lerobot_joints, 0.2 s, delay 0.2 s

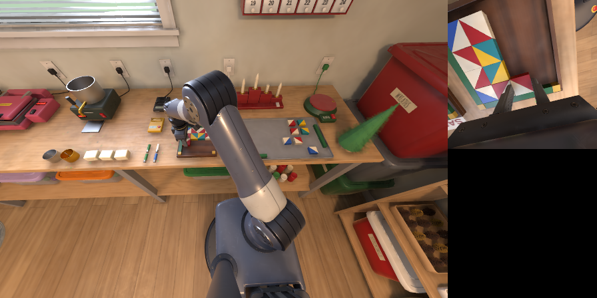R joints -38 53 70 0 56 -51, 487 332 37, 1 1 -100, -100 1 -1, 39. Torso joints 535. Base. Camera 11 151 687, 54 -3 -84, -5 -100 0
{"j1.pos": -37.8, "j2.pos": 53.3, "j3.pos": 70.1, "j4.pos": 0.1, "j5.pos": 56.0, "j6.pos": -51.5, "grip.pos": 35, "t1.pos": 535.0, "forward.pos": 0.0, "left.pos": 0.0, "turn_left.pos": 0.0}

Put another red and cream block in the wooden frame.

{"j1.pos": -37.8, "j2.pos": 53.8, "j3.pos": 69.3, "j4.pos": 0.0, "j5.pos": 56.5, "j6.pos": -51.9, "grip.pos": 49, "t1.pos": 535.0, "forward.pos": 0.0, "left.pos": 0.0, "turn_left.pos": 0.0}
